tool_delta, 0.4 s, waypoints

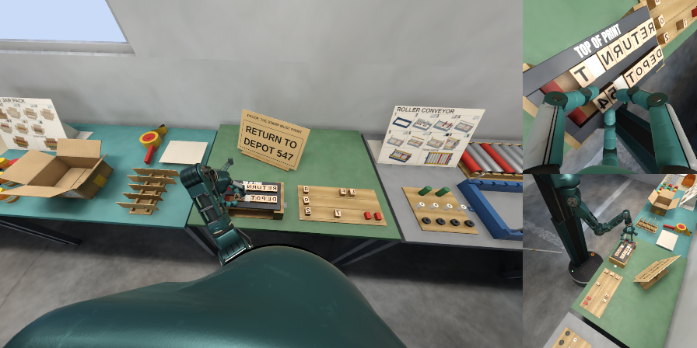R -94 626 350, 54 84 -3, 37 -27 -89, 33, tips 0 -28 152, 17 10 149, -24 14 152. Base. Camera 1554, 0 81 59, 100 0 0

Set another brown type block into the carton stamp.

R518508489500500499506t500500500i507504503m500500500 B500500500
